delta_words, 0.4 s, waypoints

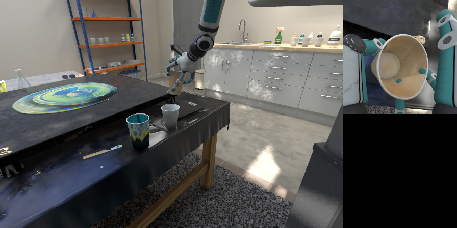R 25 216 912, -44 70 56, 90 31 32, 80, tips 0 -48 146, 89 -29 145, 27 39 146, -28 39 146, -89 -29 145. Camera 433, -1 43 90, 100 3 0

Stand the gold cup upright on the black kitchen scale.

R right 15 down 68 away 33 tipaway 9 ccw 6 tipright 5 close 15t500525493i500500500m487480494r514480493l500500500
